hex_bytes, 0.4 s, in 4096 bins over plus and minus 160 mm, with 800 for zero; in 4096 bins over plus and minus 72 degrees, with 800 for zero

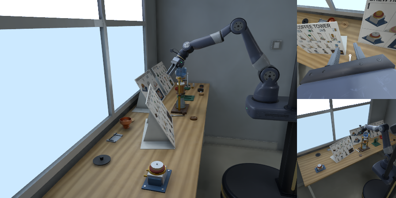R 136 320 1542, -62 77 -15, -23 0 97, 44. Base. Camera 1420, -1 31 95, 100 4 0

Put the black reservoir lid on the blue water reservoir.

8387838F17FC8087FD98C800800800
